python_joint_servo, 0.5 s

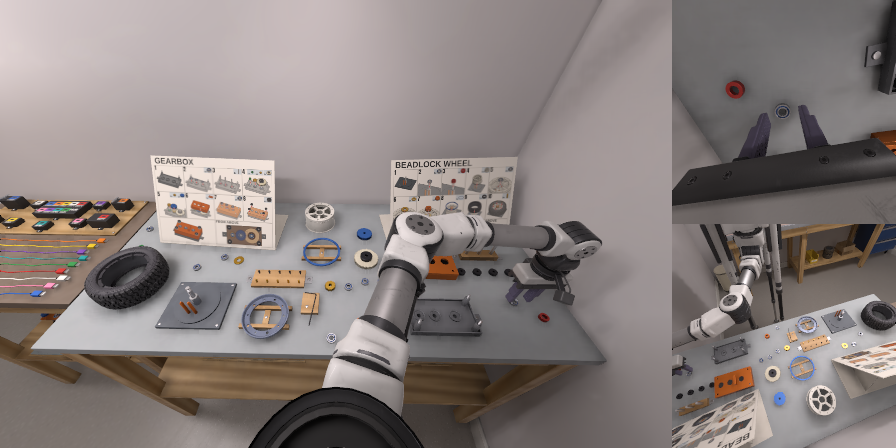R joints 18 89 96 72 89 84 90, 610 -504 37, 0 0 -100, 0 100 0, 39. Torso joints 687. Base. Head 0 42. Camera 254 0 626, 74 0 -67, 0 -100 0
arm.servo_j([0.316, 1.552, 1.672, 1.248, 1.561, 1.464, 1.575])
arm.gripper.move(0.039)
torso.move(0.687)
base.move(0.000, 0.000, 0.000)
head.move(0.001, 0.731)

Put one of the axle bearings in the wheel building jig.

arm.servo_j([0.331, 1.517, 1.696, 1.210, 1.584, 1.429, 1.595])
